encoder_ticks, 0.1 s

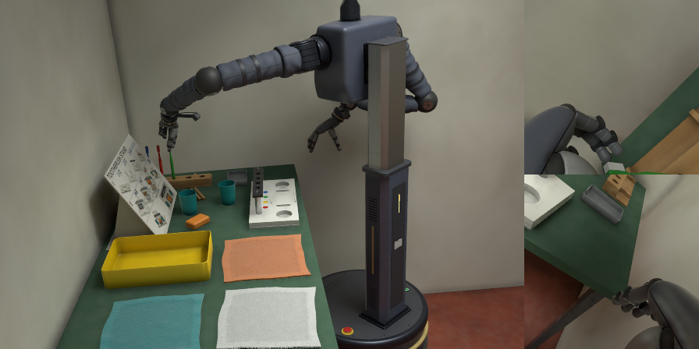R joints -21 29 -40 132 4 -60 4, 249 -60 79, 0 0 -100, 71 70 0, 96, tips 15 -12 123, 21 106 124, 4 106 125, -13 107 122, -28 104 102. L joints 75 70 -101 76 111 -27 -53, 581 482 174, 17 21 -96, -78 63 0, 27, tips 15 -26 124, 24 -68 125, 6 -69 125, -10 -40 65, -21 -39 59. Torso joints 834. Base. Camera -1300 1572 906, 71 -59 -38, -66 -75 -7
1809,2381,1591,3552,2095,1362,2099,96,15,-12,123,21,106,124,4,106,125,-13,107,122,-28,104,102,2906,2846,898,2912,3305,1738,1450,27,15,-26,124,24,-68,125,6,-69,125,-10,-40,65,-21,-39,59,834,0,0,2048

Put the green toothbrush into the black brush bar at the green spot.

1809,2381,1591,3552,2095,1362,2099,96,15,-12,123,21,106,124,4,106,125,-13,107,122,-28,104,102,2906,2846,899,2912,3306,1738,1449,29,15,-26,124,24,-67,125,6,-68,125,-10,-40,66,-21,-39,60,834,0,0,2048
